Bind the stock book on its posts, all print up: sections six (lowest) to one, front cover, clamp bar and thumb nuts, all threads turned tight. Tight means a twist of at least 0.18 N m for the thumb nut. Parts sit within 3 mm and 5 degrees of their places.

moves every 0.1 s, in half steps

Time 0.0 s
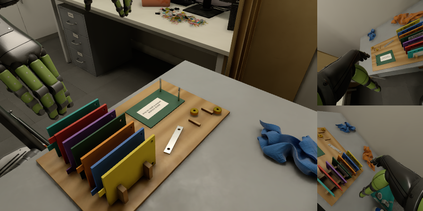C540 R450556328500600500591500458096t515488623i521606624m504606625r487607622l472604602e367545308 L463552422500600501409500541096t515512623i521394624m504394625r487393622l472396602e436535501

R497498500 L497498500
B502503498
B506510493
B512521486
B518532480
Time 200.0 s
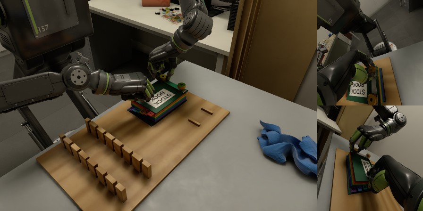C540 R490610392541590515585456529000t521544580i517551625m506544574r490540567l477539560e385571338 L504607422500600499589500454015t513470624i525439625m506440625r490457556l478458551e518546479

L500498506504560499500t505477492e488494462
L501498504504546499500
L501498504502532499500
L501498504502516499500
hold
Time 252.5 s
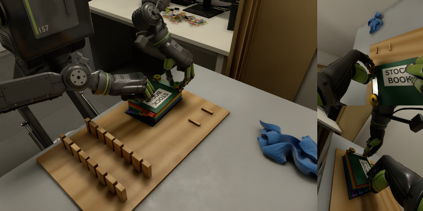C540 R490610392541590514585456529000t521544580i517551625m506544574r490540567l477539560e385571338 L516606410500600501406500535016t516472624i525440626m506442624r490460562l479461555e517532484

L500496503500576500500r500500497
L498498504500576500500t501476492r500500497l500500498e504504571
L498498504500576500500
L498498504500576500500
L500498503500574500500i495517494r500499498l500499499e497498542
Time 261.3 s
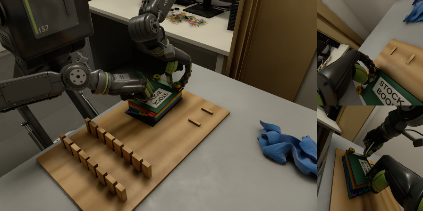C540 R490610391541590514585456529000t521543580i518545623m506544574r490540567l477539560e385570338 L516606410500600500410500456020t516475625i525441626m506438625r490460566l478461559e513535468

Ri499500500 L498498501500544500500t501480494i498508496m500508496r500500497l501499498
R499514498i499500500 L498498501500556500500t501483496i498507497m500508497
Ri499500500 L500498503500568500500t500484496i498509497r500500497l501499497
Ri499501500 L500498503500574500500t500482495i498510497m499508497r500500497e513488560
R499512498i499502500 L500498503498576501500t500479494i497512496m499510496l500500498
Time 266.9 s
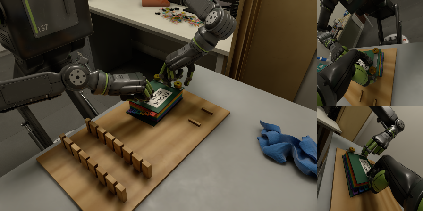C540 R489610391541590514585457529000t521544580i517551625m506544574r490540567l477539560e385570338 L515606411500600500600500504040t515481624i523425625m506427625r490459562l478460556e518551477

Ri498506501 L501498502500412500500r500500502
L501496502500412500500r500500502l500500502
L500496500498412501500e504488581
L500498500498412501500r500501501
Ri498506501 L500498500500414500500r500501501
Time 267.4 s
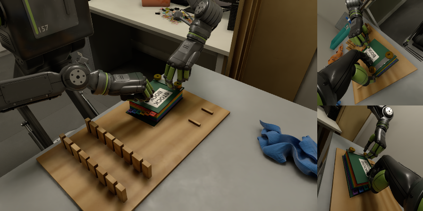C540 R489610391541590514585457529000t521544580i517550625m506544574r490540567l477539560e385570338 L515606411500600501565500576038t515480624i523426625m506427625r490459565l478461559e520548499

L500496500498418501500e494466551
L499496498498424501500r500501501
L499498498500428500500e492450518
L499498498500434500500
L497498500500436500500e496472501
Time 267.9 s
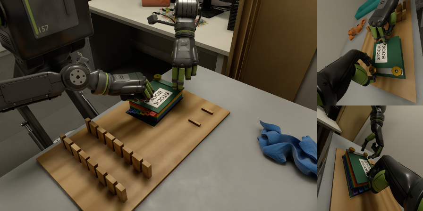C540 R489610391541590514585457529000t521544580i517550625m506544574r490540567l477539560e385570338 L515606411500600500502500600038t515480624i523426625m506427625r490460566l478461559e518538507

L497500500501434502500e502506499
L500498500500430500500e506530498
Ri498505501 L503498500500424500500
L502498499498418501500
L499498496500414500500
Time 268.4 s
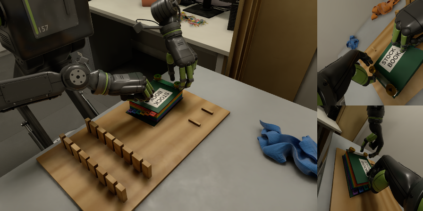C540 R489610391541590514585457529000t521544580i517550625m506544574r490540567l477539560e385570338 L515606411499600500440499580038t515480624i523426625m506427625r490460566l478461559e519541503

L500500497500412500500
L500498497500410500500e498494419
L500500500500410500500
L499498498503412500500e488486413
L499500498501412502500
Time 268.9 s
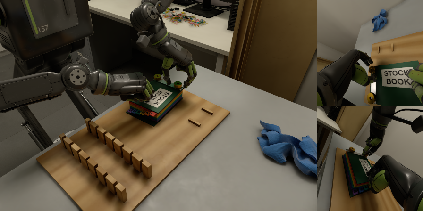C540 R489610391541590514585457529000t521544580i517550625m506544574r490540567l477539560e385570338 L515606410500600500401500511038t515480624i523426625m506427625r490460566l478461559e518540482

L499498498500414500500e481498424
L498502501501424502500e478486432
L500498500503438500500e478474447
L500496500500454500500e483482462
Ri498504501 L500498503500470500500e489488478
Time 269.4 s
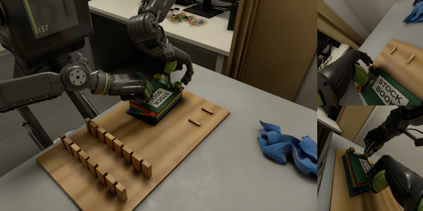C540 R489610391541590514585456529000t521544580i517551625m506544574r490540567l477539560e385570338 L515605410500600500414500450038t515480624i523426625m506427625r490460566l478461559e513537467

hold
Ri499503500
Ri499502500 L500500500
Ri499501500
Ri499503500 L503500503t500496500i500504500m500504500
Ri499502500 L505504506
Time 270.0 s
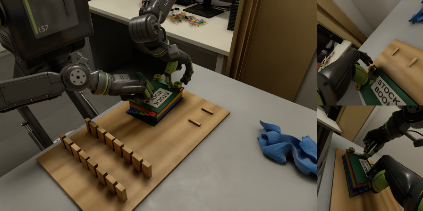C540 R489610391541590514585456529000t521544580i517550625m506544574r490540567l477539560e385570338 L515606410500600500417500445037t515480624i523427625m506428625r490460566l478461559e513536466

L507504508
Lt500497500i500504500m500504500
Lt500497500
Ri499503500 Li500504500m500504500
Lt500500501i500504500m500504500
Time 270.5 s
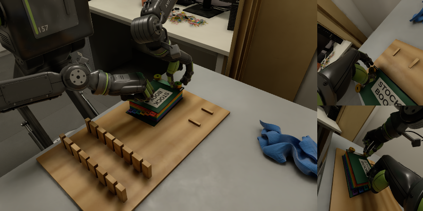C540 R490610391541590514585456529000t521544580i517550625m506544574r490540567l477539560e385570338 L516606411500600500416500445026t515475624i523433625m506434625r490460566l478461559e513536467

Ri499503500 Lt500502500i500504500
Ri499503500 L498500501500504500500i500504500m500504500
Ri499504500 L498500501500516500500i500504501m500504501
L500498503500530500500i500504500
L501498502500546500500i500505500m500499500
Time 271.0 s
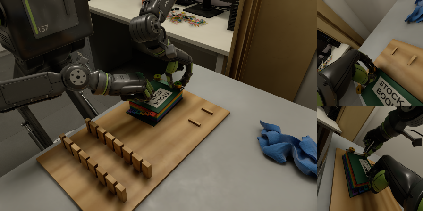C540 R490610391541590514585456529000t521544580i517550625m506544574r490540567l477539560e385570338 L516606411500600500411500455023t515477624i523439626m506439626r490460566l478461559e514536469

L500498500498560501500t500497500i500502499m500502499e511486543
L497498500497570500500t501489498i499506498m500505497r500499498l501500499
L497498503499576498500t502479495i498510496m499511496r500500497l501500497
Ri499504501 L497498503500580500500t502475492i498513495m499512494e512494569
L498498501500580500500t501475491i498514494m499513494r500500497
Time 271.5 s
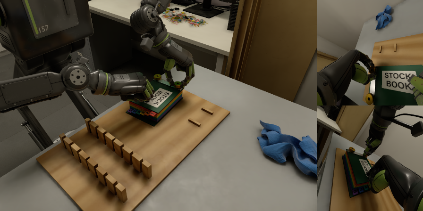C540 R490610391541590514585456529000t521544580i517550625m506544574r490540567l477539560e385570338 L516607411500600500402500518017t517472624i523440625m506441625r490460564l479461557e517533483

Ri499505501 L498498504500580500500i498515494r500500497l501500498
Ri498505501 L498498504499580498500t500476492l501499498e505502575
L498498504499578498500t499477492r500500497l501499498
L498498504500578500500l500500498
L500498506500580503500
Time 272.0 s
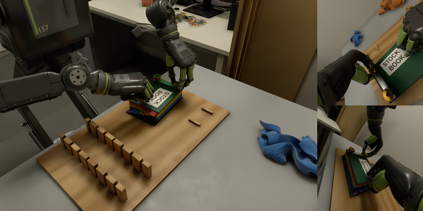C540 R489610392541590514585457529000t521544580i517551625m506544574r490540567l477539560e385570338 L516607411500600500440500580016t516472624i525441625m506440625r490460560l479460554e518534501

L500498506498576501500r500499497l500500498
L501498504500568500500e497498521
L501496502500562500500
L501496502498560501500r500499499l500499499e504526510
L501496502498560501500e508554509
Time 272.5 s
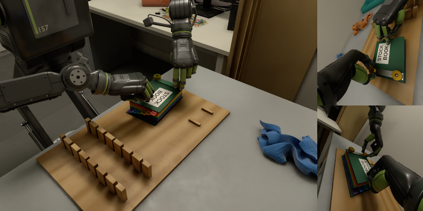C540 R489610392541590514585456529000t521544580i517551626m506544574r490540567l477539560e385570338 L515607411500600500499500600016t516472624i524441625m506440625r490459557l479460552e518537507

Ri499503500 L503498503500562500500
L503498503500570500500r499499499l500499499
L501498502500576500500
Ri499501500 L501498502501580502500
L500498503501578502500
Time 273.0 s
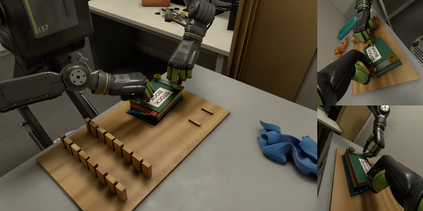C540 R490610392541590514585457529000t521544580i517552626m506544574r490540567l477539560e385570338 L515607411501600500561500580016t516472624i525441625m506440625r490458556l478458551e520548501

R499514498i499500499 L500498503501570502500
L501498502501560502500
R497512497 L501498502501544502500e499502456
L501498502501530502500
R499514498
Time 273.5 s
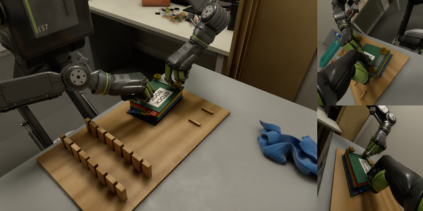C540 R490610392541590514585457529000t521544580i517551625m506544574r490540567l477539560e385570338 L515607411500600499591500542016t516472624i525441625m506440625r490458556l478458551e520551489

L500498503500504500500
Ri499501500 Lt499477492r500499500
hold
R497514497 L500498500503502500500
L500498500504510502500
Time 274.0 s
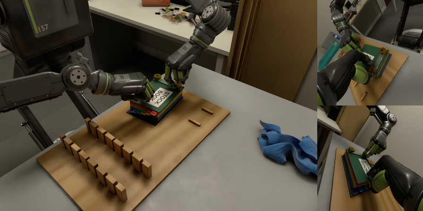C540 R490610392541590514585456529000t521544580i517551625m506544574r490540567l477539560e385570338 L515607411500600499592500539016t515472624i524441625m506440625r490457556l478458551e520551489

L501498502504522502500
L501498502503536500500
L501498502502546499500
L501498502501556502500e488498444
L501498502501564502500
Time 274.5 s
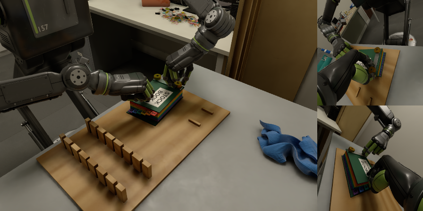C540 R490610392541590514585456529000t521544580i517551625m506544574r490540567l477539560e385570338 L515607412500600500600500505016t515472624i524441625m506440625r490457556l478458551e518552478

L501498502500566500500
L500498503500564500500
L500498503503558500500e483496454
L498498501503550500500
L500498500502536499500
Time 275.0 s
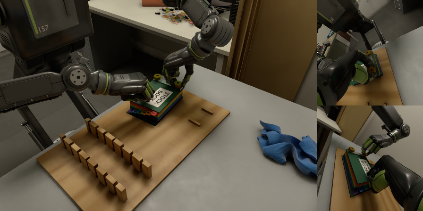C540 R490610392541590514585456529000t521544580i517551625m506544574r490540567l477539560e385570338 L515607412499600501588501452016t515472624i524441625m505440625r490457556l478458551e514551465

L498498501500524500500
L498498501500512500500
hold
hold
L498498501500498500500t499484496i498509497m500509496
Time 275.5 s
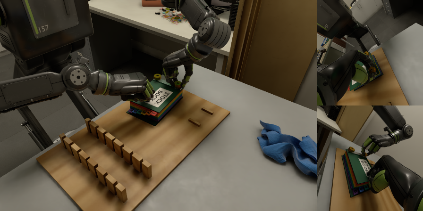C540 R490610392541590514585456529000t521544580i517551625m506544574r490540567l477539560e385570338 L515607412500600501582501443016t516472624i524441625m505440625r490457556l478458551e513551463

L498498501499492498500t500496499i499502499m500502499
L500498500499482498500t500501500i500498500m500498500
L500496500500472500500t500503500i500496500m500496500e508496515
L500496500500458500500t500506500i500491500m500492500r500500501l500500501
L500496500500444500500t500510500i500486500m500487500r500501502l500502504
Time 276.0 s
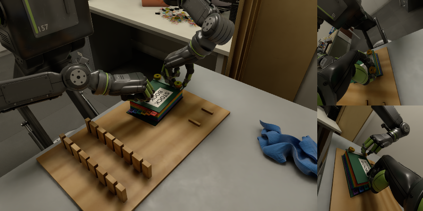C540 R490610392541590514585456529000t521544580i517551625m506544574r490540567l477539560e385570338 L515606412501600501594500466028t515477624i524435625m506434625r490457557l478458551e515551467

L500498503500430500500t500505500i500490500m500490500r500502506l500501503e520504557
L501496502498422501500m501495500r500501504l501502505
L501496502498418501500t500498500i499499500l500500503e519498576
L500498500500416500500r500502503l500500503
L500498500500416500500r500502504l500500502
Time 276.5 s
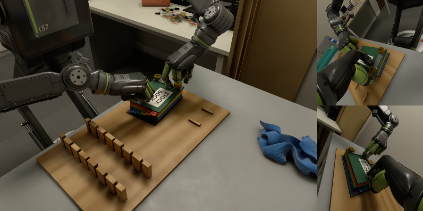C540 R490610392541590514585456529000t521544580i517550625m506544574r490540567l477539560e385570338 L516606412500600501592499539038t515480624i524427625m507426625r490460562l478460557e519551486

Re503504500 L500498500500416500500e505490578
L500498500498416501500r500500502l501500501
L499496498497418500500r500499501l501500501
L499496498499418498500r500499501e495470558
Ri499502500 L499498498500418500500l500501501
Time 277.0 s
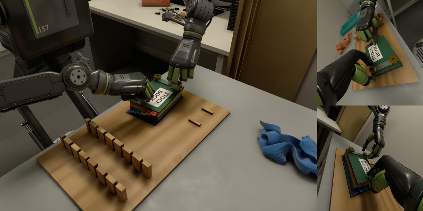C540 R490610392541590514585456529000t521544580i517550625m506544574r490540567l477539560e385570338 L516606412501600501539499592038t515480624i523427625m507426625r490460566l479460559e520547504

L499496498498424501500
L499498498498432501500l500501501
L497498500500434500500
L497498500501434502500
L497498497500436500500
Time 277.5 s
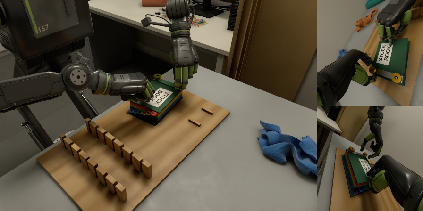C540 R490610392541590514585456529000t521544580i517551625m506544574r490540567l477539560e385570338 L515606412500600501478499597038t515480624i523427625m507426625r490460566l478461560e518539508

L500498497500430500500
L500498497500420500500
L500498497500416500500
L500498497500416500500e502492435
L499498498500416500500
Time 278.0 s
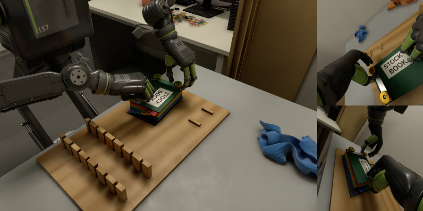C540 R490610392541590514585456529000t521544580i517551625m506544574r490540567l477539560e385570338 L516606411500600500418500558038t515480624i523427625m507426625r490460566l478461560e519538498

L499498498500416500500
L499500498500422500500e493500422
L499500498500432500500
L497498500501446502500
L498500501501462502500
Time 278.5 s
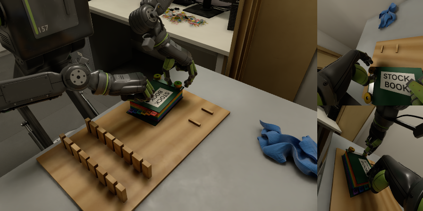C540 R490610392541590514585456529000t521544580i517551625m506544574r490540567l477539560e385570338 L516606411500600500400500500038t515480624i523427625m507426625r490460566l478461560e518538481

L498498501502480499500
L498498501502492499500
hold
hold
L501502504498502501500t500498500i500503500m500504500
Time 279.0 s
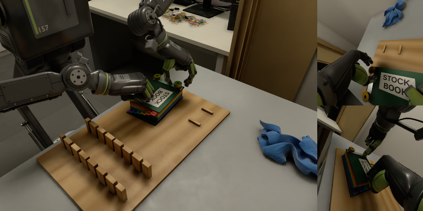C540 R490610392541590514585456529000t521544580i517551625m506544574r490540567l477539560e385570338 L516606411500600500400500494038t515479624i523427625m507426625r490460566l478461560e517539478

L502504506t500496500i500504500m500505500
Li500504500m500505500
Lt500497500i500504500m500505500
Lt500497500i500504500m500505500
Li500504500m500505500
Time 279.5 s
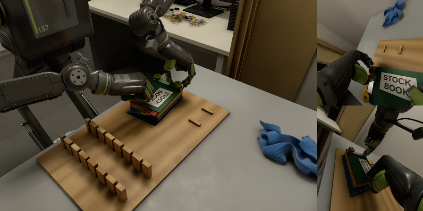C540 R490610392541590514585456529000t521544580i517551625m506544574r490540567l477539560e385570338 L516607411500600500400500494026t515475624i523433625m507435625r490460566l478461560e517539479

Lt500497500i500504500m500505500
Lt500502500i500504500m500505500
Li500504500m500505500
Li500504500m500501500
L498498501500508500500i500504500
L498498501500518500500i500504500e502492514
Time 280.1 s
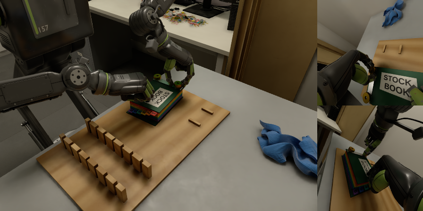C540 R490610392541590514585456529000t521544580i517551625m506544574r490540567l477539560e385570338 L516606411500600500400500496023t515477624i524439625m507439626r490460566l478461560e517539480

L497498500500532500500t500495500i500502500m500503499
L497498500500542500500t501483496i499507497m499509496r500500498l501499498
L497500500499552498500t502473492i498513495m499514494r500500497l501500497
L497498500497558500500t502471490i497515494m499515493e505500554
L497496500498562501500t501472490i497516494r500500497l501500497
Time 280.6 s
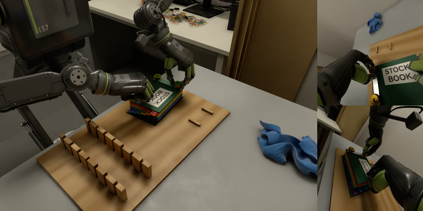C540 R490610392541590514585456529000t521544580i517550625m506544574r490540567l477539560e385570338 L516607412500600500407500536016t518472624i524440625m506442625r490460563l479461557e519538490

L497498500500560500500m499514494r500500497
L496498501499556498500i497517493l501499498
L496496501499548498500t498473489r500500497l500500498e499500541
L497498500500536500500
L497498500500526500500t496474490m501513493r500499497l500500498
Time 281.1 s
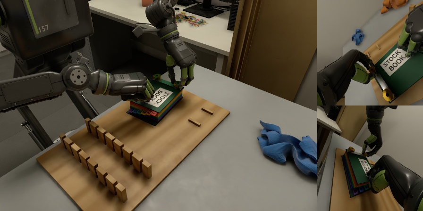C540 R490610392541590514585456529000t521544580i517550625m506544574r490540567l477539560e385570338 L516607411500600500433500574014t519470624i523439625m504443625r490460560l479460554e519539502

L497498500500514500500
hold
Lt495474489r500499498l500499499
hold
L496498501500502500500t494473489l500499499
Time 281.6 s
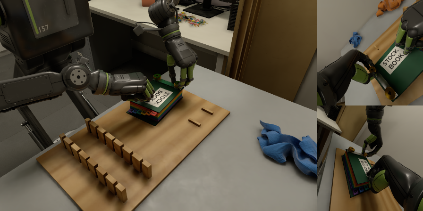C540 R490610392541590514585456529000t521544580i517550625m506544574r490540567l477539560e385570338 L516607411500600500438500578015t519471624i523439625m505443625r490459557l479459552e519539503

Ri499503500 L496498501500508500500t494472489i498518493r499499499l500499499
L496498501501516502500
L497496500501524502500
L497496500500530500500t496473489i496516494m500516492r500499500
L498498501500530500500
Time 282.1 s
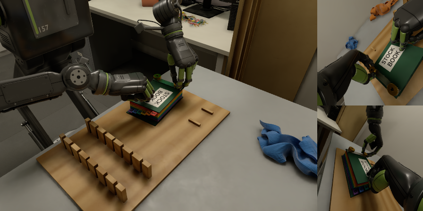C540 R490610392541590514585456529000t521544580i517550625m506544574r490540567l477539560e385570338 L516607411500600500452500588015t516471624i525441625m506441625r490458556l478458551e519539506

L498498501500530500500e498494513
L497498500500530500500
L497496500500528500500m498515492
L498496501501518502500
hold
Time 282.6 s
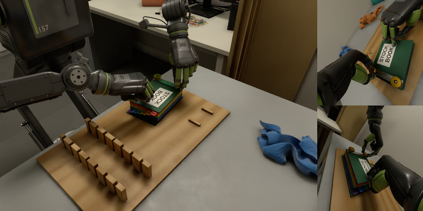C540 R490610392541590514585456529000t521544580i517551625m506544574r490540567l477539560e385570338 L516607411500600500474500597015t515471623i524440625m505441625r490457556l478458551e518539508

hold
L500496500500500500500m500516492
L500496500500502500500
L500498500500510500500
L501498502499518498500
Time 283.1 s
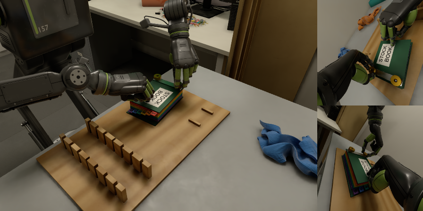C540 R490610392541590514585456529000t521544580i517551625m506544574r490540567l477539560e385570338 L515607411499600500480500598014t515471623i523441625m503443625r490457556l478458551e518539508

L500496503500524497500
L501496502502528499500
L500498500500530500500
L498498501500532500500t495472489i498517493
L498496501500532500500
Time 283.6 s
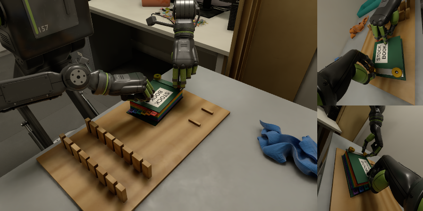C540 R490610392541590514585456529000t521544580i517551625m506544574r490540567l477539560e385570338 L515607411500600500505500600014t517471623i524441625m503443625r490457556l478458551e518541508

Ri500502500 L498496501500530500500e502506496
Lt493473489m502515492
L498498501500508500500
hold
L500496500t494473489i496515494m504516491
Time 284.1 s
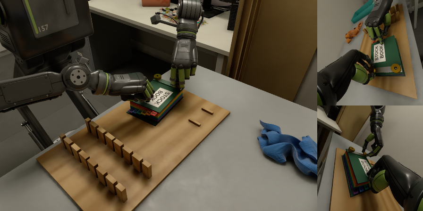C540 R490610391541590514585456529000t521544580i517551625m506544574r490540567l477539560e385570338 L515607411499600500517500599013t515470623i525442625m501443625r490457556l478458551e519542508

hold
L500498500502508499500
Ri499502500 L498498501502518499500i495514494m498514493
L498498504502526499500t500472489
L498498504502530499500
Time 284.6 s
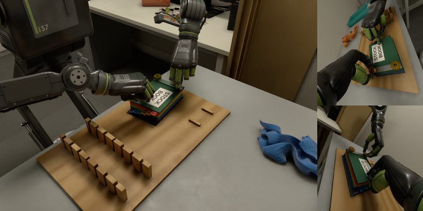C540 R490610392541590514585456529000t521544580i517551625m506544574r490540567l477539560e385570338 L515607411500600500530500595015t510471623i524442625m507440626r490457556l478458551e519543507

L500498503500532500500t502473490m498517491
L501498502500532500500
Ri500501500 L501498502500532500500t503473490i497515494m500518491
L501498502502528499500
L498498501502518499500
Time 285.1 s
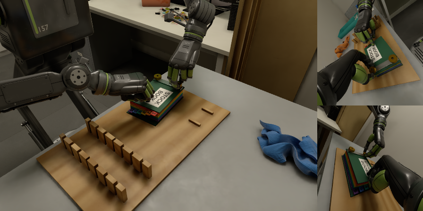C540 R490610391541590514585456529000t521544580i517551625m506544574r490540567l477539560e385570338 L515607411500600500554500584015t513471624i525441625m508440625r490457556l478458551e520547503

Li496516493m498515493
Ri499501500 L498498504
L498498504500502500500t502472489
Lm498517491
Ri500500499
hold
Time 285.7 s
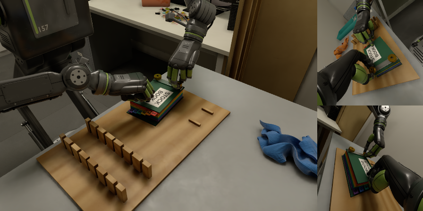C540 R490610392541590514585456529000t521544580i517551625m506544574r490540567l477539560e385570338 L515607411500600500555500583015t512471623i524441625m506441625r490457556l478458551e520548502

L500498503502508499500
L500498503503518500500t504472489e501498480
L500498503501526502500
L500498503500530500500
L498498504500530500500
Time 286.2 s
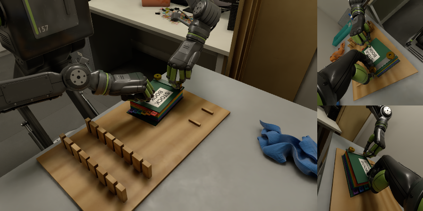C540 R490610392541590514585456529000t521544580i517551625m506544574r490540567l477539560e385570338 L515607411500600500568500573015t515471624i524440625m506441625r490457556l478458551e520548499

L497498503502532499500
L497498503503532500500i496519493
L495498504501530502500
L497498505500520500500t496472489i497519492m500515492
hold
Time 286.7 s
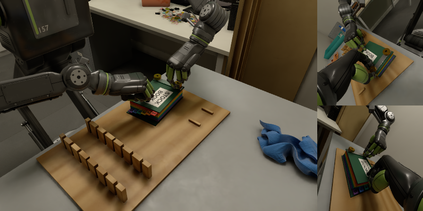C540 R490610392541590514585456529000t521544580i517551625m506544574r490540567l477539560e385570338 L516607411500600500584500555015t520471624i524439626m506443625r490457556l478458551e520550493

hold
Lt492472489m499513493
Lt494478493i496515495m499510495
L498498504503492500500t497492498i498505498m499503498
L500498503503482500500t500501500i500499500m500499500e501492507
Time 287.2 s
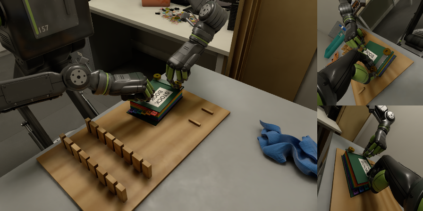C540 R490610392541590514585456529000t521544580i517551625m506544574r490540567l477539560e385570338 L516607411500600500581500558016t521472624i525439626m506443625r490457556l478458551e520550493

L500498503501478502500t500503500i500497500m501497500
L500498503500476500500t500505500i500496500m501495500
L497498503500474500500t497512500i499487499m500484499r500501502l500501501
L497496503500474500500t495507500i499487499m500482499r500502506l501502505
L498496501500466500500t495503501i498492500m499486500r500501505l500501504
